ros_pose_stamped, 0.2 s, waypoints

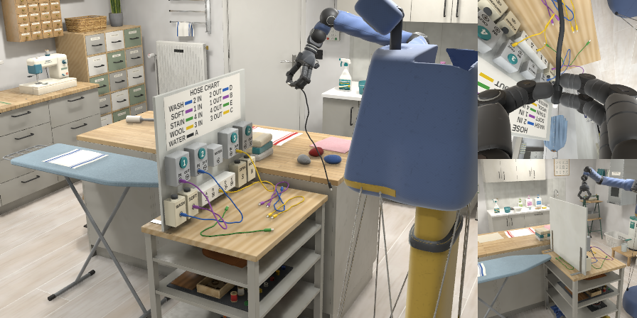R 646 -452 575, 26 46 -85, -87 50 0, 6, tips 0 -16 158, 15 11 161, -15 14 160. Base. Camera -516 1993 1134, 49 -81 -32, -86 -51 -2
pose: {position: {x: 0.6455, y: -0.4521, z: 0.5754}, orientation: {x: -0.480, y: 0.833, z: 0.137, w: 0.238}}
gripper: {position: 0.0064}
thumb: {thumb_x: 0.0000, thumb_y: -0.0163, thumb_z: 0.1583}
index: {index_x: 0.0152, index_y: 0.0109, index_z: 0.1610}
middle: {middle_x: -0.0152, middle_y: 0.0143, middle_z: 0.1600}
base: {forward: 0.0000, left: 0.0000, turn_left: 0.000}

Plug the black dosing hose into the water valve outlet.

pose: {position: {x: 0.6454, y: -0.4523, z: 0.5755}, orientation: {x: -0.480, y: 0.833, z: 0.137, w: 0.237}}
gripper: {position: 0.0000}
thumb: {thumb_x: 0.0000, thumb_y: -0.0072, thumb_z: 0.1533}
index: {index_x: 0.0152, index_y: 0.0012, index_z: 0.1555}
middle: {middle_x: -0.0152, middle_y: 0.0063, middle_z: 0.1565}
